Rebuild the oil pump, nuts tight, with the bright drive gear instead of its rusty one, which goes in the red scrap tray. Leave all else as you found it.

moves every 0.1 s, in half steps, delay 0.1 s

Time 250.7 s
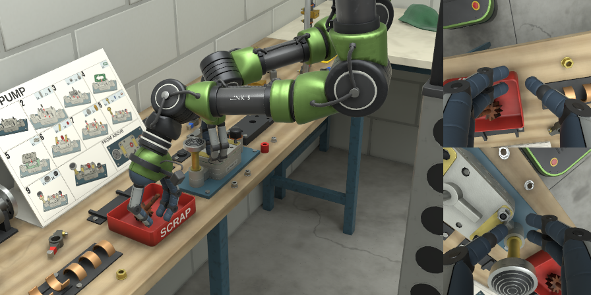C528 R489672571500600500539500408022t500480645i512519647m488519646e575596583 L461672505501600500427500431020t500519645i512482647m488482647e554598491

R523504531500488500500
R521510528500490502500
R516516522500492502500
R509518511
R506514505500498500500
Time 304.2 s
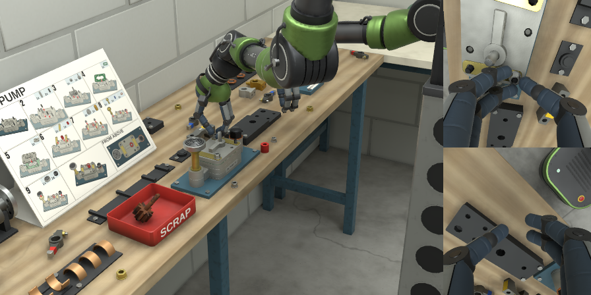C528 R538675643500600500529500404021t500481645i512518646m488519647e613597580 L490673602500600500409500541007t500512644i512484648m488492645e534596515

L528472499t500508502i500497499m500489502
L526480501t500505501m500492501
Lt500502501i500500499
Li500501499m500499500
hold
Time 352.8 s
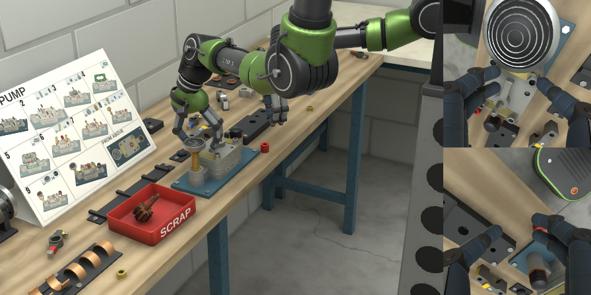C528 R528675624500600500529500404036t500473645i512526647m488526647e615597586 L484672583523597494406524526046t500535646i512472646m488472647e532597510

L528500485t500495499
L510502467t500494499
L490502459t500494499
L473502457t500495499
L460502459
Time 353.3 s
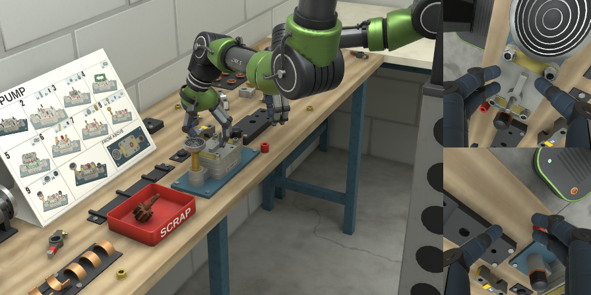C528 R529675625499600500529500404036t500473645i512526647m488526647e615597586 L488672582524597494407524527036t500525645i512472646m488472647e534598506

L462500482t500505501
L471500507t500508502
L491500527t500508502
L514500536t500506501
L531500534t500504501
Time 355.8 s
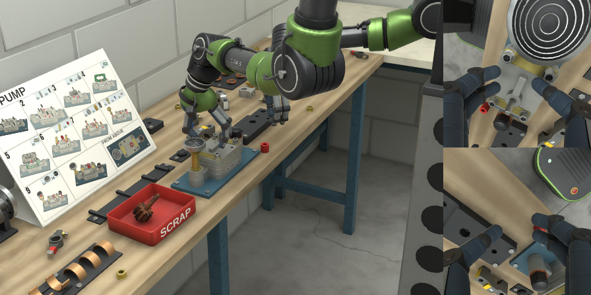C528 R529675625499600500529500404036t500473645i512526647m488526647e615597586 L487672580524597494407524527033t500522644i512472646m488472647e534598506

L472502503t500508502
L491502525t500508502
L512500538t500506501
L522498539
L526500535
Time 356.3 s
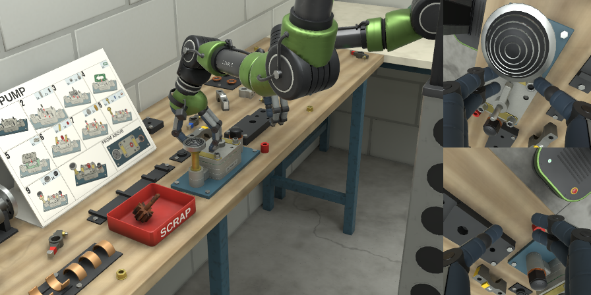C528 R528675624500600500529500404036t500473645i512526647m488526647e614597586 L482672581524597494406524526043t500532646i512472646m488472647e532597510

hold
Lt500497500
L504498502t500497500
hold
hold
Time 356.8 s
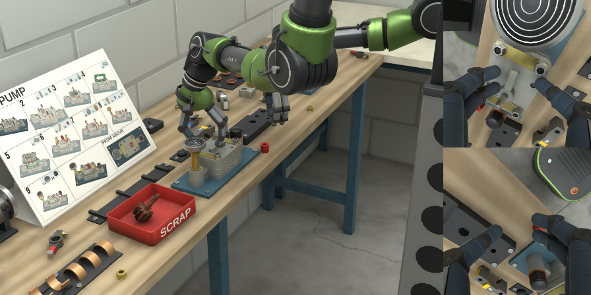C528 R529675624500600500529500404036t500473645i512526647m488526647e615597586 L485672585523597494406524526041t500530646i512472646m488472647e532597511

hold
L514498485
L523498470
L517500458
L497500453
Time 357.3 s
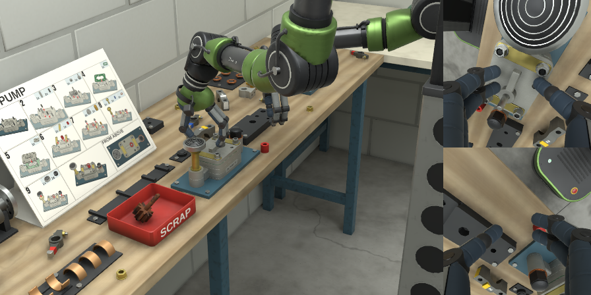C528 R528675624500600500529500404036t500473645i512526647m488526647e615597586 L487672584523597494406524526040t500529646i512472646m488472647e534598508

L477502457
L461502468t500505501
L463502488t500507501
L471500511t500509501
L493500529t500508501
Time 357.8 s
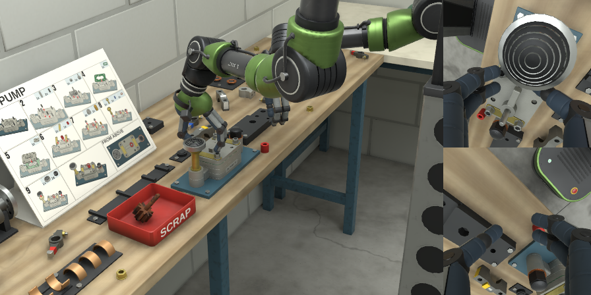C528 R529675624500600500529500404036t500473645i512526647m488526647e615597586 L483672578524597494407524526038t500527645i512472646m488472647e533598507

L512500536t500505501
L531500532
L538498522t500500501
L536500504t500496500
L528500485t500494499
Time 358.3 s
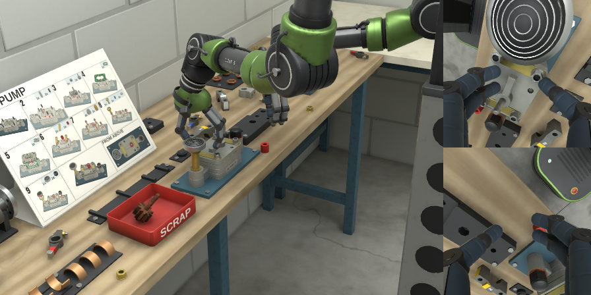C528 R528675624500600500529500404036t500473645i512526647m488526647e615597586 L486672584523597494406524526048t500536647i512472646m488472647e533597509

L509500469t500493499
L490500459t500494498
L473502457t500496499
L460502463
L461502486
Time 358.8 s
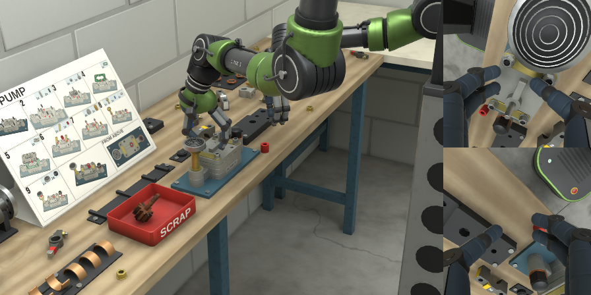C528 R529675624499600500529500404036t500473645i512526647m488526647e615597586 L486672579523597494407524526034t500523644i512472646m488472647e534598506

L471500507t500508502
L493500527t500508502
L514500536t500506501
L531500534t500504501
L540498522
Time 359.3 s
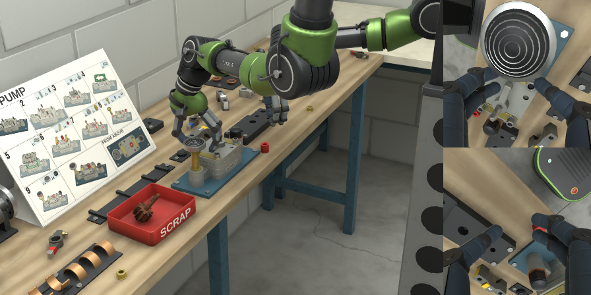C528 R528675624500600500529500404036t500473645i512526647m488526647e615597586 L483673581524597494406524526044t500533646i512472646m488472647e532597509

L538498504t500497500
L530500485t500495499
L509500469t500493499
L492502459t500492499
L473502455t500492499
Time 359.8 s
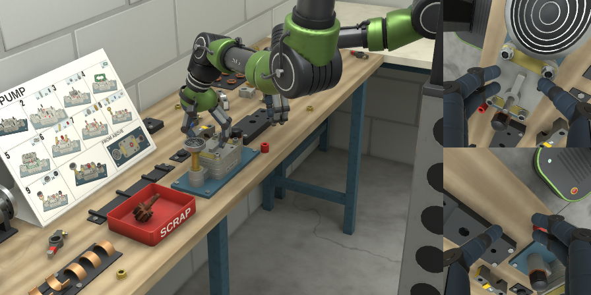C528 R529675624500600500529500404036t500473645i512526647m488526647e615597586 L488672583523597495407524527043t500532646i512472646m488472647e534598507

L462504458
L462502466
L467500474t500503500
L479500488t500507501
L494498497t500511502
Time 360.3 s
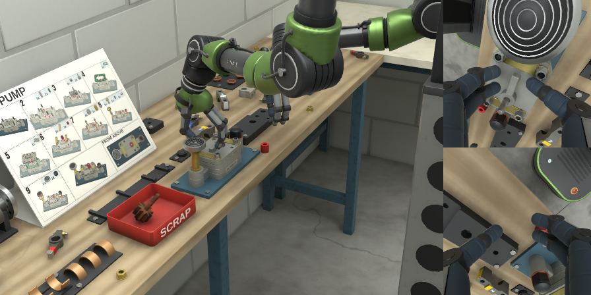C528 R529675625499600499529500404036t500473645i512526647m488526647e615597586 L485673583525597496408525529029t500518644i512472646m488472647e533598508

L508496501t500514502
L520498500t500516502
L525502491t500516502
L522504480t500515502
L509506469
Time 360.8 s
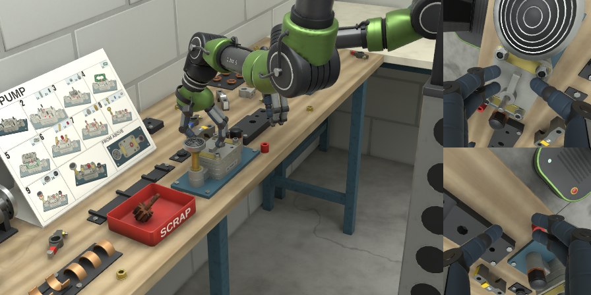C528 R528675624500600500529500404036t500473645i512526647m488526647e614597586 L486672583523597495407524527039t500528644i512472646m488472647e533597508

L493508457t500510502
L475508455t500507502
R498498496 L463510456t500506502
L462510464t500507502
L467508474
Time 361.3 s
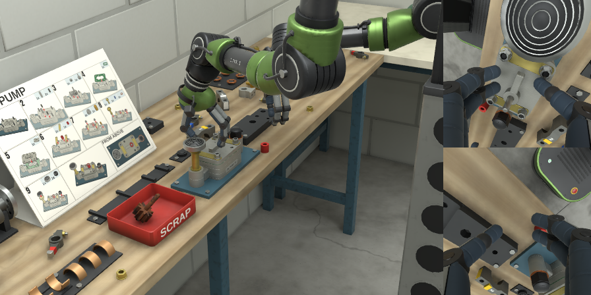C528 R529675625499600499529500404036t500473645i512526647m488526647e615597586 L486671583524597496407524529039t500528645i512472646m488472647e534598507

L481508486
L496508496t500516502
L516508502t500514501
L535504514
L537498510t500495499
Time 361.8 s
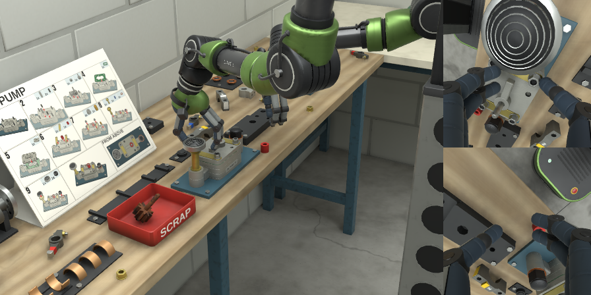C528 R527675623500600500529500404036t500473645i512526647m488526647e614597586 L484673581524597494407525526050t500539647i512472646m488472647e532597509

L529498493t500490499
L513498473t500487499
L494500459t500485498
L479502455t500481497
L468502458t500479497
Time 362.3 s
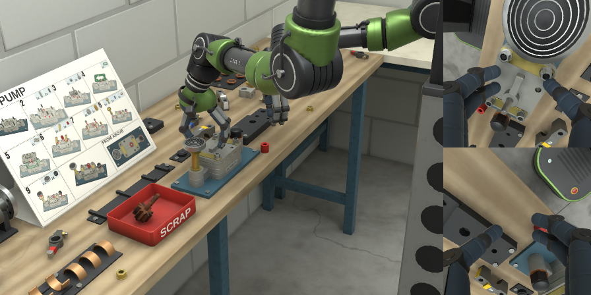C528 R529675625500600500529500404036t500473645i512526647m488526647e615597586 L486672583523597495407523527052t500541647i512472646m488472647e534598507

L473504471t500478496
L486502496t500479496
L502500520t500485497
L514500536t500493499
L520500542t500499500
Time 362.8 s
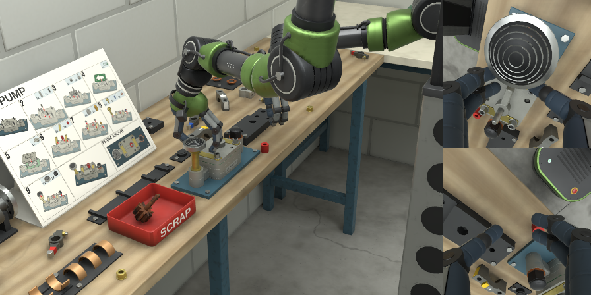C528 R528675623500600500529500404036t500473645i512526647m488526647e615597586 L482672578523597493406524525030t500519643i512472646m488472647e533597508

L525500549t500502501
L523500549t500504502
Lt500505502
Lt500506503
Lt500507503
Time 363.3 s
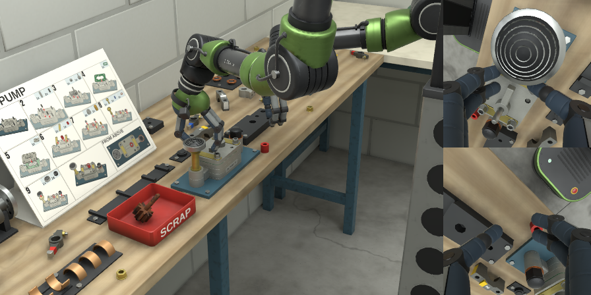C528 R528675622500600501529501404036t500473645i512526647m488526647e614597586 L483672579522597491405524521033t500522643i512472646m488472647e532597510

L515502548t500507503
Lt500508503
L501502508500500500500i500501500m500501500 B500500500
Lt500507503
Lt500508503
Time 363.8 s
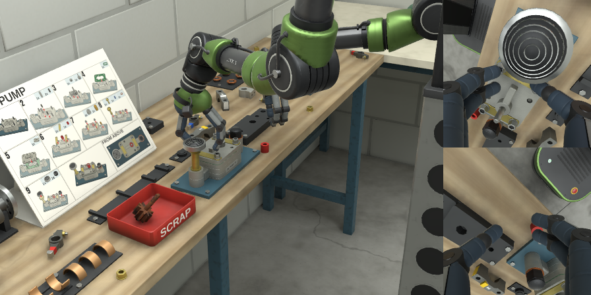C528 R528675623500600500529500404036t500473645i512526647m488526647e615597586 L484672579521597490404523518036t500525645i512472646m488472647e532597510

hold
Lt500509502
L499504508504506496500t500510502
L499502508t500511502
L499502506
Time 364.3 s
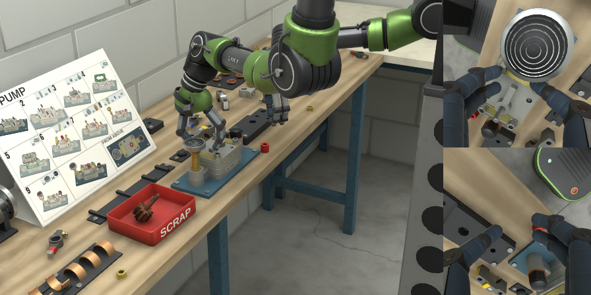C528 R529675624500600500529500404036t500473645i512526647m488526647e615597586 L484671579521597489404523518035t500525645i512473646m488473647e533597509

L500500504t500512501
L502500500t500511501
L502500498t500509501
L503498494
L501496494504504498500t500500501
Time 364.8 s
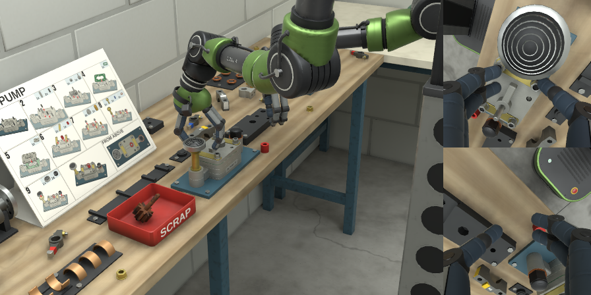C528 R528675624500600500529500404036t500473645i512526647m488526647e614597586 L484671579522597490405523520047t500536647i512473646m488473647e533597509

L501494494511510495500t500497499
L500490496511510495500t500493499
L500484498t500492498
L502480500504504498500t500494499
L502480500
